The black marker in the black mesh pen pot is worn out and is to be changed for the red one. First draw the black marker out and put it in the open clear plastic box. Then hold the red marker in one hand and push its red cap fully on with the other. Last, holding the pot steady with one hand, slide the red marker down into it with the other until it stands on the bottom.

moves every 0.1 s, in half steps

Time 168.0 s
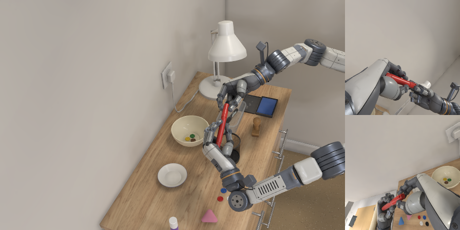C543 R523684452460527412416527547009t515535624i523560625m507557625r490543556l478541551e608692527 L519688436530471591591538482007t516464623i524442625m506443625r490460560l479460554e582682394

R498500498t502518494i499488496m499495498 L502500500
R496502491t502518493i499488495m499494497 Lt501480492i497513495r500499498l500499498
R495504485t502519493i498488495e501492486
R496506481e501488484 Lt501481493i498512496m500510495
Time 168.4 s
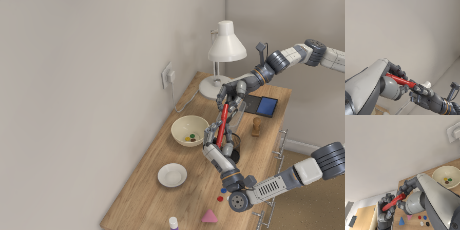C543 R523684451460527412416527547007t514535624i524559625m506557625r490543556l478541551e608691526 L519688436530471591591538482007t516464623i523442625m506443625r491459557l479459552e582683394

R496508479t503518493e498490481 Lr499499499l500499499
R495508475t504518493e498492479
R495510475e498494479
Lt501482493r500499499
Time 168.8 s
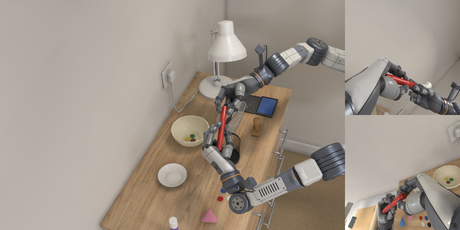C543 R521685449459527413416527547007t513536623i524559625m506557624r490543556l478541551e609689524 L518689435529470591591537483007t516465623i524442625m506442625r490458557l478458551e582683394

hold
Lt501481492r500499499
Lt501480492i497512495m499511495
R503506486 Lt501479492i497513495
R505502493
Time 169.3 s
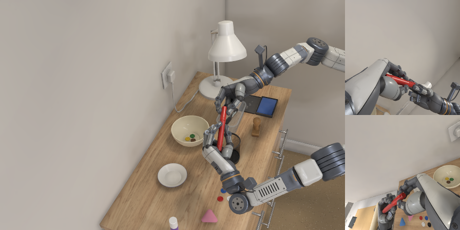C543 R521685449459527413416527547007t514536623i524559625m505558625r490543556l478541551e609689524 L518689435529470591591537483007t515464623i524443625m505443625r490457556l478458551e582683394

R506500501e505490505
R507498505e508484510
R506496509e508486512
R505496513e507488514
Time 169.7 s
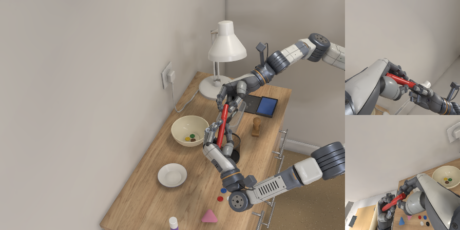C543 R523684452460527412416527547008t514536623i524559625m506558625r490543556l478541551e610686526 L519688436531471591591538482006t515464623i525442625m505443625r490457556l478458551e582682394

R505496515e507490514
Lt502481493
Lt501482493
Lt501483494i497512495m501509495
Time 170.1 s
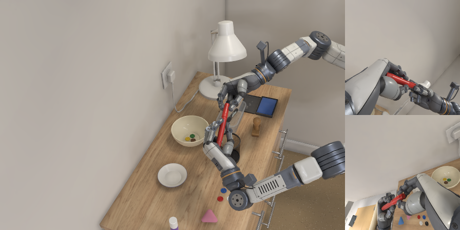C543 R524684452460527412416527546008t514536623i524559625m506558625r490543556l478541551e611685528 L519688437531471590591538481006t515464623i525443625m505443625r490457556l478458551e582682395

Lt501484495i497511496m501508496
L500500500500500500500t501485495
Rt505517494i497487495 Lt500484494
hold
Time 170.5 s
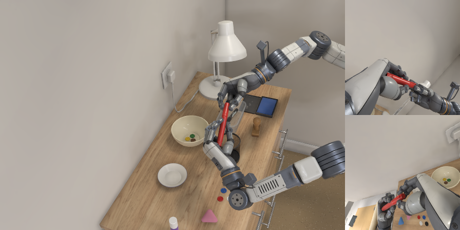C543 R524684453460527412416527547008t514535623i523559625m505557625r490543556l478541551e611685528 L519688437531471591591538481007t516465624i525442626m506443625r490457556l478458551e582682395

hold
L500500500
hold
hold
hold
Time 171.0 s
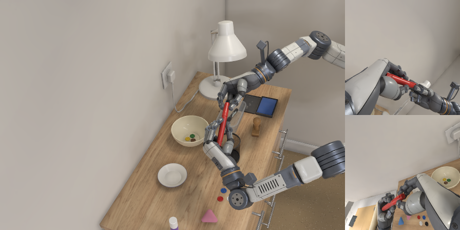C543 R524684453460527412416527547008t514535624i523559625m505557625r490543556l478541551e611685528 L519688437531471591591538481007t516465624i525442626m506443625r490457556l478458551e582682395

hold
Rt504517494i498488495m501496498 L499500496t500491497i498507498m500504498
L497502493t500499500i500501500m500501500
Rt503516495i499489496m500496499e502492498 L498504491t500502500i500498500m500498500
Rt503515495m500497499 Lt500504500i500496500m500496500
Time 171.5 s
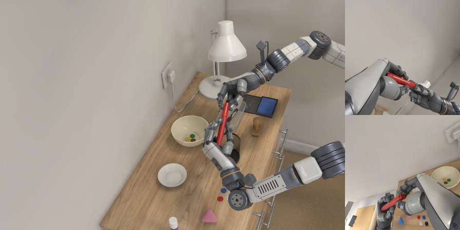C543 R524684453460527412416527547008t515535624i523560625m506557625r490543556l478541551e612685528 L519688437531471590591538481009t516466624i525441626m506442626r490457556l478458551e582682395

Lt500509500i500490499m500490499r500501502l500501501
Lt500521500i499478499m500476499r500501504l500501504
Lt499530500i499471499m500469499r500503504l500502506
Rt502511497i497490497m500497499 Lt500533499i499467499m500466500r500501506
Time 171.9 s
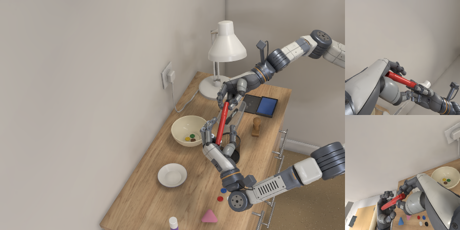C543 R523684453460527412416527547008t515535624i524560625m506557625r490543556l478541551e612684528 L519688436531471590591538481042t516481624i525424626m507424625r490459559l478460553e582683394

Rt501509498i498492498m500499500 Lt500525498m500476500l500500502
Lm500487500r500499503l501500502
Ri499493497 Lt500506499i500496499r500500502
Rt502510497 Lr500500502
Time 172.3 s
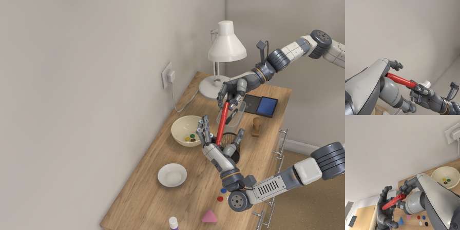C543 R524684453460527412416527547009t515534624i524560625m506558626r490543556l478541551e612684528 L519688436531471590591538481096t515512623i524396624m507394625r490459564l479461558e582683394

Ll500500502
Lr500500501
hold
hold
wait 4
